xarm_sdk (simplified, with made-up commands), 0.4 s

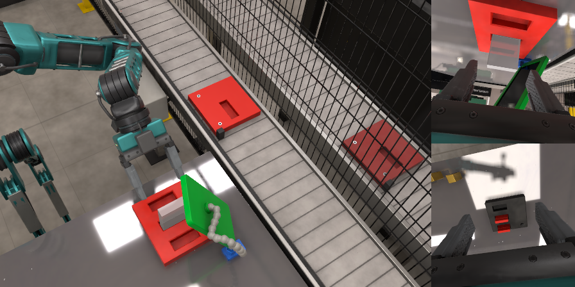R 451 3 206, 0 0 -100, 0 100 0, 94. L 425 398 108, 71 0 -70, 0 100 0, 76. Camera 829 249 872, -46 32 -83, 53 85 3
right.set_servo_cartesian([450.7, 3.0, 206.2, 180.0, 0.0, 180.0])
right.set_gripper_position(850)
left.set_servo_cartesian([425.0, 397.9, 107.9, -180.0, 45.2, 179.9])
left.set_gripper_position(687)

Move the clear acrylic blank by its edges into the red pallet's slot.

left.set_servo_cartesian([449.7, 398.3, 83.3, -180.0, 45.2, 179.9])
